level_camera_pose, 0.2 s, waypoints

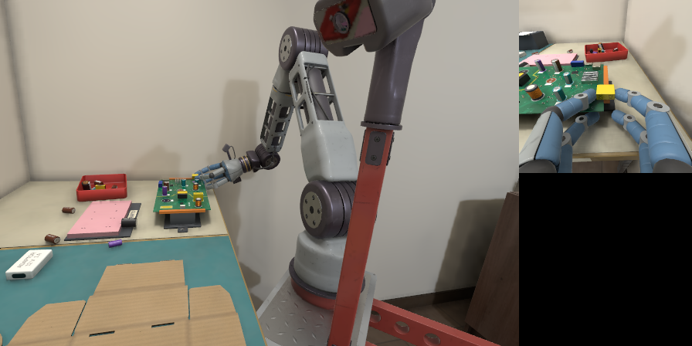R -182 294 916, -90 37 -24, -26 1 97, 24, tips 19 -19 147, 18 21 147, -18 17 147, -18 -17 146. Base. Camera 1129, 2 26 96, 100 -8 0
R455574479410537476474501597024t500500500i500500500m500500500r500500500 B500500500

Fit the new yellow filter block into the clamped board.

R455574479410537476474501597007t500507497i500488496m500493497r500508497
